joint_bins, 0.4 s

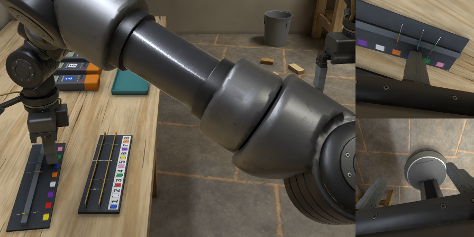R joints 141 -13 -130 97 -30 43 -154, 455 45 1004, 0 0 -100, 0 -100 0, 110. L joints -45 129 5 78 -48 35 24, 476 643 884, 0 0 -100, 100 8 0, 0. Torso joints 637. Camera -256 476 1397, 85 -11 -51, -12 -99 0

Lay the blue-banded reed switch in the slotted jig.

128 128 128 128 128 128 128 255 142 128 124 138 121 127 128 0 128
